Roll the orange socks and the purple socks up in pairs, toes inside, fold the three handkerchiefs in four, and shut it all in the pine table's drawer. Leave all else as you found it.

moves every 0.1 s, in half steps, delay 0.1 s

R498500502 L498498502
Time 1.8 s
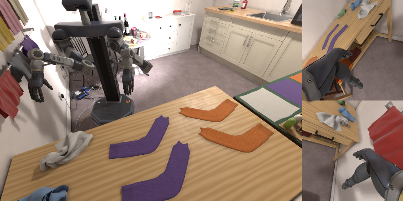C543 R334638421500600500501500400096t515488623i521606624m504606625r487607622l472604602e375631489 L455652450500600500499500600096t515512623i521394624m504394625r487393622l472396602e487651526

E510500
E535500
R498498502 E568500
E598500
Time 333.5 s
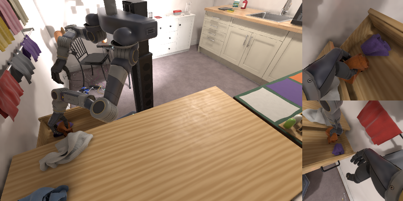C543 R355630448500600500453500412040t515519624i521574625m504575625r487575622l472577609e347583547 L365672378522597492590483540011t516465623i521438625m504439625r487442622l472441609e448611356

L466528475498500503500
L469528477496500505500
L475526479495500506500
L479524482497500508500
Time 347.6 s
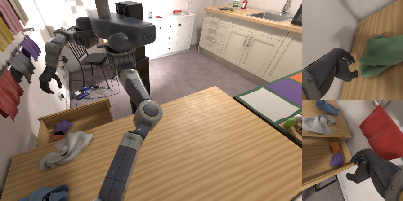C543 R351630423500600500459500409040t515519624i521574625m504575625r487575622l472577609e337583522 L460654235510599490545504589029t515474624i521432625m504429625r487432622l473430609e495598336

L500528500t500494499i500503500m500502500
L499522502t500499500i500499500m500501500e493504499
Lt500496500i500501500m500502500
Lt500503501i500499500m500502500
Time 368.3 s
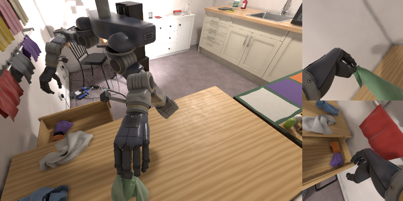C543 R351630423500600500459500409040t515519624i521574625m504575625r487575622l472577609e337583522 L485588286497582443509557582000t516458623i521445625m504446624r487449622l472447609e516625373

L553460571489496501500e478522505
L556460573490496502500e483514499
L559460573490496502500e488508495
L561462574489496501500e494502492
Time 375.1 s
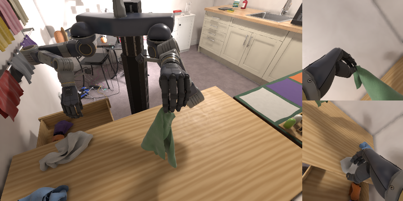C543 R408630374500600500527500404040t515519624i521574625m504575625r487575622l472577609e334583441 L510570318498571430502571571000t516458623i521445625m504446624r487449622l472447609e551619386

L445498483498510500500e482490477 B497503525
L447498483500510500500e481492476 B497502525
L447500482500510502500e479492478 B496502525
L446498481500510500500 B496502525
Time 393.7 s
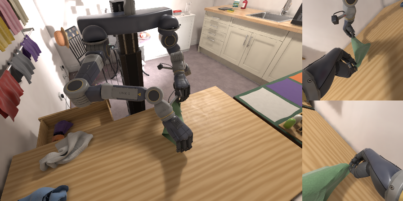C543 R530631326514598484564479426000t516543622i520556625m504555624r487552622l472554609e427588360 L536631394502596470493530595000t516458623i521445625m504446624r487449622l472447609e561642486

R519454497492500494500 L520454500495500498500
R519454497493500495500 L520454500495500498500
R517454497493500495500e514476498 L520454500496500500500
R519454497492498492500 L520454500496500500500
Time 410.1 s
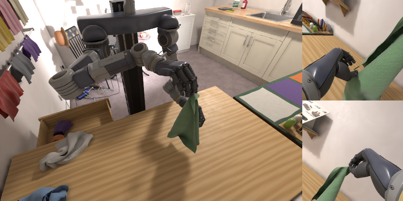C543 R531573339549567445545426450000t516543622i521556625m504554624r487552622l472553609e420577360 L545631348487542410402509518024t515473624i521433626m504434625r487433622l472431609e546648466

L511500476
L510500478
L508500482
L504500491
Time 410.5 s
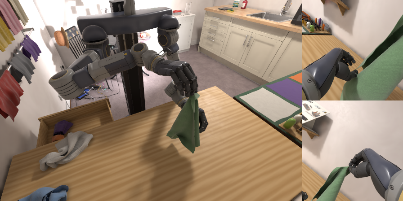C543 R531573339549567445545426450000t516543622i521556625m504554624r487552622l472553609e420577360 L547631343487542410402509518024t515473624i521433626m504434625r487433622l472431609e550645461

hold
L499498502
Lt500499500i500502500r500506500l500507500
Lt501494499i500504499m500502500
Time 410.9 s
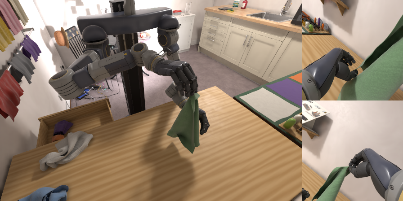C543 R531573339549567445545426450000t516543622i521556625m504554624r487552622l472553609e420577360 L548631341487542410402509518024t515473624i521433626m504434625r487433622l472431609e551645460

Lt500499500i500502500m500501500l501504500
Lt500496499i500503499m500502499r500503500l501502500
Lt500502500i500499500m500501500r500501500
Lt500497500i500502500m500501500r500502500l500502500
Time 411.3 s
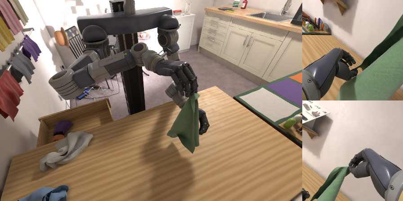C543 R531573339549567445545426450000t516543622i521556625m504554624r487552622l472553609e420577360 L548631341487542410402509518019t515470624i521436625m504435625r487439622l473437609e551645460

Lt501493499i500503500m500502500r500501500
Lt501491498i500505499
Lt500502500i500499500m500500501
Lt499505502i500498501m500500501r500497500l500497500
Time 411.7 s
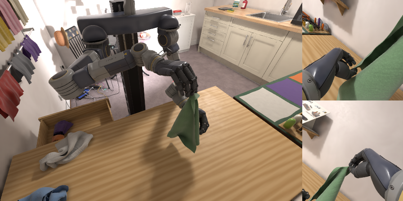C543 R531573339549567445545426450000t516543622i521556625m504554624r487552622l472553609e420577360 L548631341487542410402509518010t516464623i521440625m504437625r487441622l473439609e551645460

Lt499504502i500498501r500499500l500499500
Lt500497499i500503499m500501499r500499500l500499500
Lt500499500i500502500m500502500r500504500l500504500
Lt500495499i500503499m500503499r500505500l500505500
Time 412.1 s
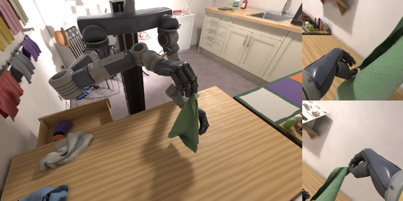C543 R531573339549567445545426450000t516543622i521556625m504554624r487552622l472553609e420577360 L548631341487542410402509518014t515467624i521439625m504437626r487439622l472437609e551645460

Lt500502501i500499501m499500500r500503500l500503500
Lt500497499i500502499m500501499r500502500l500502500
Lt500500501i500501501m500502501r500498500l500498500
Lt500498500i500501500m500501500
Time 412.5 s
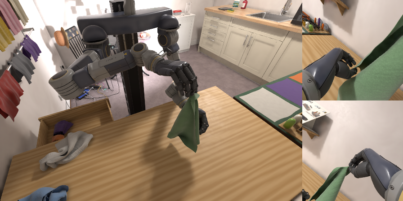C543 R531573339549567445545426450000t516543622i521556625m504554624r487552622l472553609e420577360 L548631341487542410402509518011t515465624i521440625m504439625r487443622l472441609e551645460

Lt500495498i500502499m500502499
Lt500501500i500501500m500501500
Lt500501500r500502500l500502500
Lt500498500i500502500m500501500
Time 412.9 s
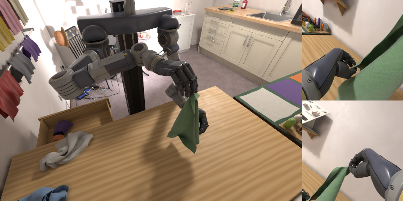C543 R531573339549567445545426450000t516543622i521556625m504554624r487552622l472553609e420577360 L548631341487542410402509518006t515462623i521442625m504441625r487441622l472439609e551645460

Lt500502501i500501500
Lt500498499i500502499m500501499
Lt499501501i500501500m500502500
Lt500499500m500500501
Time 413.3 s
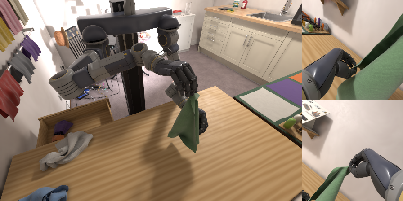C543 R531573339549567445545426450000t516543622i521556625m504554624r487552622l472553609e420577360 L548631341487542410402509518004t515462623i521444625m504442624r487443622l472441609e551645460

Lt500495499i500502499m500501500
Lt500500501i500500501m500501500
Lt500499500i500501500r500505500l500505500
Lt500495498i500503499m500502499
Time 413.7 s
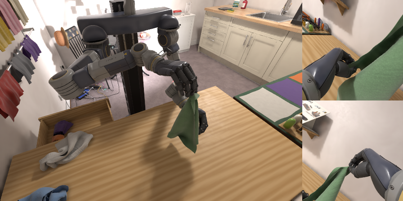C543 R531573339549567445545426450000t516543622i521556625m504554624r487552622l472553609e420577360 L548631341487542410402509518002t515461624i521444625m504443625r487443622l472442609e551645460

Lt501490496i500506498m500503499r500505500l500505500
Lt501491497
hold
hold
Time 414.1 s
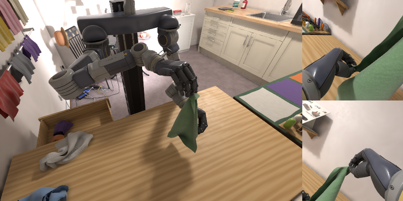C543 R531573339549567445545426450000t516543622i521556625m504554624r487552622l472553609e420577360 L548631341487542410402509518000t515458623i521445625m504446624r487449622l472447610e551645460

hold
hold
Lm500501500
hold
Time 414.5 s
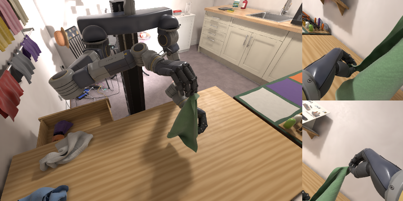C543 R531573339549567445545426450000t516543622i521556625m504554624r487552622l472553609e420577360 L548631341487542410402509518000t515458623i521445625m504446624r487449622l472447609e551645460

Lr500501500
hold
Li499506498
hold
hold
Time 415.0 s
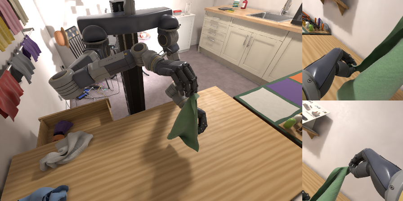C543 R531573339549567445545426450000t516543622i521556625m504554624r487552622l472553609e420577360 L548631341487542410402509518000t515458623i521445625m504446624r487450622l472447609e551645460

R491500505502502501500 L504490511506506496500
R483500510504504502500 L511480520511514490500l501501500
R476500514503504503500 L515474526514518484500
R474500515503504503500 L516472529515520485500
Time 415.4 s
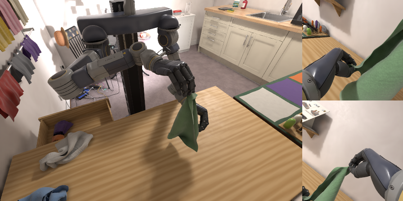C543 R529573340548569445545427448000t516543622i521556625m504554624r487552622l472553609e419577360 L549629344484548414404513525000t515458623i521445625m504446624r487450622l472448610e552645461

R472502514505504504500 L517470531515520485500e539486511
R473502512505504504500 L518468532515520485500e543482511
R472500514505504504500 L518468532516518483500e542478508
R469500515505506504500 L516468533516518483500e546474505
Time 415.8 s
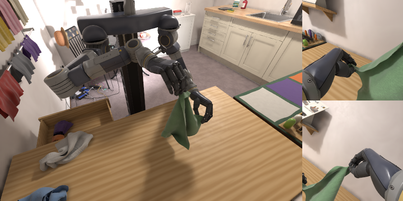C543 R523574343544572446546430445000t516543622i521556625m504554624r487552622l472553609e416576360 L553623350478560423411520541000t515458623i521445625m504446624r487450622l473448609e559642464

R468502514505506504500 L512468532515518485500
R469504515505504504500 L510466531515520485500
R469504515505504504500e481490504 L505466528515520485500
R470504513505504504500 L498468525514518484500
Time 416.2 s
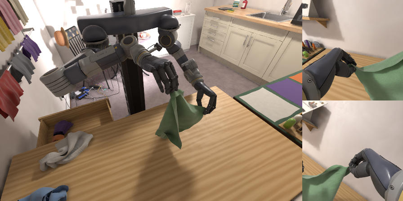C543 R516575345540575447545434440000t516543622i521556625m504554624r487552622l472553609e412575361 L556616358476571434421525556000t515458623i521445625m504446624r487450622l473448609e569636465

R470504513505504504500 L491470525510516483500
R470508513507504505500 L487470525507514479500
R469512515506504505500 L486468527507512479500
R469514515507504505500 L483468528504512480500e530468491
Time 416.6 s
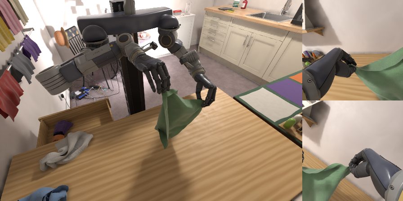C543 R509577348536578449546438436000t516543622i521556625m504554624r487552622l472553609e408573362 L554610363479579442432531567000t515458623i521445625m504446624r487450622l473448609e577629464

R469518515507504503500 L481468529504512480500e529466493
R469520515507504503500 L481468529505512478500e526466490
R470522513507504505500 L482468527503512477500e525466489
R468524512506504505500 L481468529504512480500
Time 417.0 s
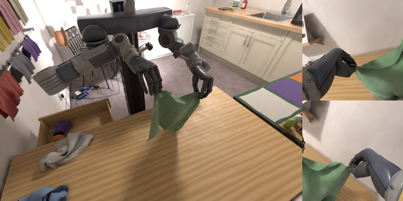C543 R503581351532582453545443432000t516543622i521556625m504554624r487552622l472553609e404575363 L551603369487583446444539573000t515457623i521445625m504446624r487450622l473448609e583622462

R470524513507504505500 L481468529504512480500
R470524513507504505500 L482470527505512478500
R472524514507504505500e482500507 L482472525505512478500
R475522513507504505500e484500506 L482474525504512480500
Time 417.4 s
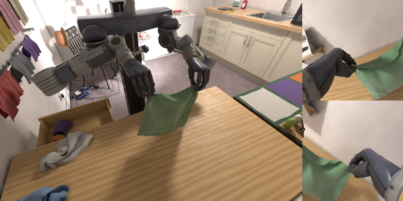C543 R496587354528585456545448428000t516543622i521556625m504554624r487552622l472553609e400577365 L547597375497587450458544579000t515457623i521445625m504446624r487450622l473448609e588614459

R475520511507504505500 L482474525504512480500
R478516510507504505500 L486476522503512479500
R486510507 L492484514502508486500
R494504504502502501500
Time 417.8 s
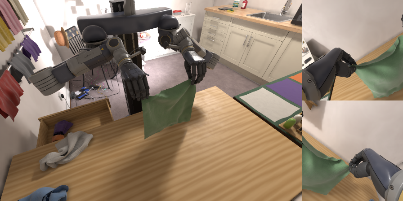C543 R491591356524588459545453424000t516543622i521556625m504554624r487552622l472553609e397577367 L545592380506588452472547583000t515457623i521445625m504446624r487450622l473448609e591606456

hold
R501498503 L499500502
hold
hold
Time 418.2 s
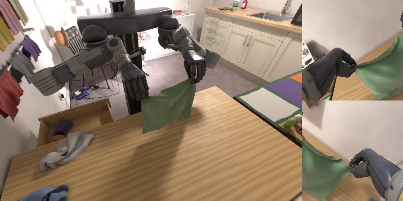C543 R491592356523588460544453423000t516543622i521556625m504554624r487552622l472553609e397578367 L544592380506588453473547584000t515457623i521445625m504446624r487450622l473448609e592605455

hold
hold
hold
hold
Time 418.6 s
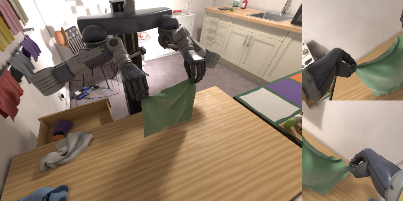C543 R491592356523588459544453424000t516543622i521556625m504554624r487552622l472553609e397577366 L544592380506588453473547584000t515457623i521445625m504446624r487450622l473448609e592605455

hold
hold
hold
hold
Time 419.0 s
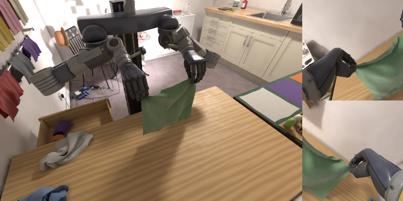C543 R491592356523588459544453424000t516543622i521556625m504554624r487552622l472553609e397577366 L544592380506588453473547584000t515457623i521445625m504446624r487450622l473448609e592605455

hold
R501504494 L502506495502498496500
R505508485 L506514485502496495500
R507512479 L509520480501496494500
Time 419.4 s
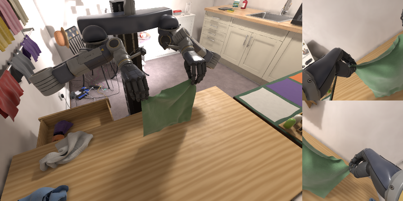C543 R491592355523588459544453424000t516543622i521556625m504554624r487552622l472553609e397578367 L545593379508588453473547584000t515457623i521445625m504446624r487450622l473448609e592605455

R508514477 L510522478501496494500e497504501
R511514476 L511524476502496495500e498502499
R511516474 L511524474502498495500e497504501
R512518473 L514526473500498496500
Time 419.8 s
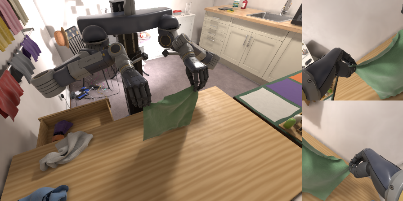C543 R493595349523588460544453423000t516543622i521556625m504554624r487552622l472553609e396581367 L548598374513588455472547584000t515457623i521445625m504446624r487450622l473448609e591605455

R514522469 L516526470
R516526468e504514500 L517528466
R517528466e503516499 L516530463
R517530462e503516499 L516530463
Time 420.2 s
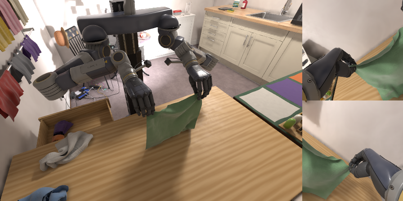C543 R497601342523589460545453424000t516543622i521556625m504554624r487552622l472553609e397584367 L551604366515588455472547584000t515457623i521445625m504446624r487450622l473448609e590609456

R518532460 L517530462
R518534460 L518532460
R517534462 L520532461
R519532462 L519532462500500500500e495506496
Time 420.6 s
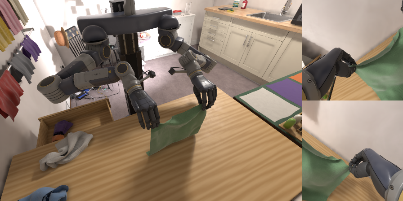C543 R501609332523589460544454423000t516543622i521556625m504554624r487552622l472553609e399588367 L555612357515588455472547584000t515457623i521445625m504446624r487450622l473448609e588612456

R519532462 L518530464e496502494
R516532463 L516530463e494506493
R516530463 L515530465
R516530463 L515530465
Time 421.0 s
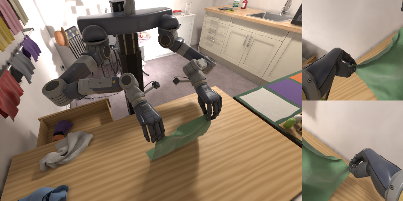C543 R505616324523589460545454423000t516543622i521556625m504554624r487552622l472553609e402592366 L559619348515588455472547584000t515457623i521445625m504446624r487450622l473448609e587613455

R516532463e517512497 L515530465
R518532464e519508496 L515532465
R516530463 L517532466
R516530463 L517530466
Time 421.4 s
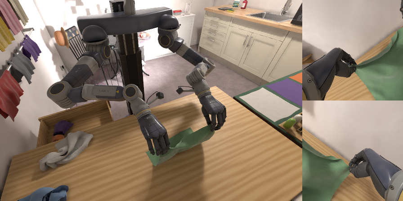C543 R509623315523589460544454423000t516543622i521556625m504554624r487552622l472553609e406595365 L563626340515588455472547584000t515457623i521445625m504446624r487450622l473448609e585615452

R515530465 L515528467
R516528468 L514526469
R514526469 L513526471
R513524471e521504496 L512524473e497496483
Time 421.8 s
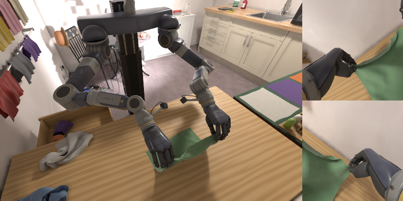C543 R513630307523589460545454423000t516543622i521556625m504554624r487552622l472553609e411598365 L566633332515588455472547584000t515457623i521445625m504446624r487450622l473448609e583616449

R511520474 L511522476
R508510488 L508512488
R501502498
hold
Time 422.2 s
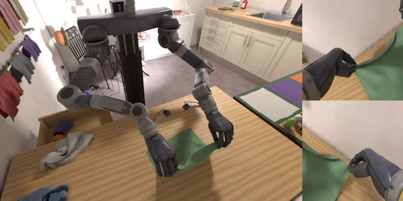C543 R515634302523589460545453423000t516543622i521556625m504554624r487552622l472553609e414599364 L569637328515588455472547584000t515457623i521445625m504446624r487450622l473448609e582616446

hold
hold
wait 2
R501498503
hold
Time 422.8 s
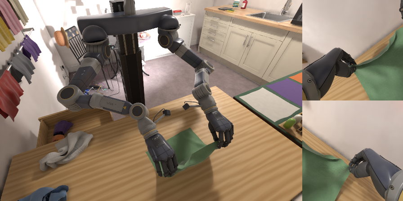C543 R515634302523588459544453424000t516543622i521556625m504554624r487552622l472553609e414599364 L568637328515588455472547584000t515457623i521445625m504446624r487450622l473448609e582616446

hold
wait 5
R497500507 L495500511
R494502515 L488500521
R489502519 L486502527
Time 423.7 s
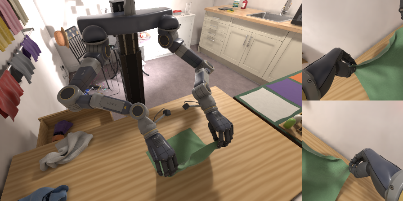C543 R515634303523588459544453424000t516543622i521556625m504554624r487552622l472553609e414599364 L568637329515588455472547584000t515457623i521445625m504446624r487450622l473448609e582616447

R489502519 L486504531
R488504521 L486506531
R489506524 L486506531
R489510526 L484510532e499512522
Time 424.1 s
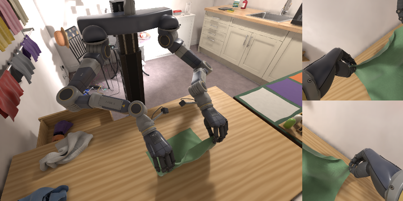C543 R513635307523588459544453424000t516543622i521556625m504554624r487552622l472553609e411601366 L565638335515588455472547584000t515457623i521445625m504446624r487450622l473448609e581620452

R487514529 L485512535
R485518533e484514511 L482516536
R483522534e484516512 L482520536
R482526536e482522516 L482522536
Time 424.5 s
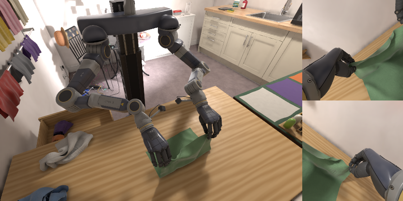C543 R510638313523588459544453424000t516543622i521556625m504554624r487552622l472553609e408605368 L562641342515588455472547584000t515457623i521445625m504446624r487450622l473448609e580624458

R482528536 L483524534
R485528535 L483524534
R485528535 L483524534
R484526532500498500500 L484524532
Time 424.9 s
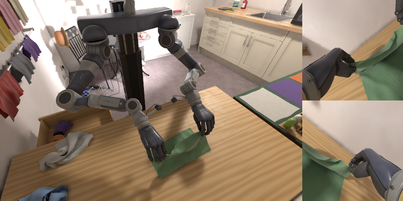C543 R507644320523588459544453424000t516543622i521556625m504554624r487552622l472553609e404610372 L558646349515588455472547584000t515457623i521445625m504446624r487450622l473448609e577630465

R484526530 L484524530500498500500
R484528530498498499500e481520522 L485526528498498499500e477522527
R484530530498496499500e481520524 L485528528498498499500e476520529
R485530528498496499500e482520525 L485526528498496499500e474520530
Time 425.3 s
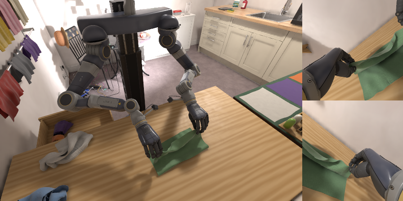C543 R503651327524588459545452424000t516543622i521556625m504554624r487552622l472553609e400616378 L555652356515588455471548583000t515457623i521445625m504446624r487450622l473448609e572635472

R486528527e484522526 L486526527
R486528527498498499500e484520526 L487526525498498499500
R486528527498496499500 L487524525498498499500
R488524523 L488522523498498499500
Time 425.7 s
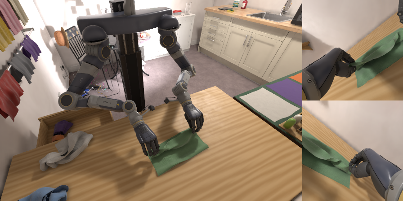C543 R500657333526587458546451426000t516543622i521556625m504554624r487552622l472553609e396621384 L552658361517587454470549582000t515457623i521445625m504446624r487450622l473448609e566639479

R488520521498498499500 L489520519500496500500
R494512513 L494512513500498500500
R498504505
hold
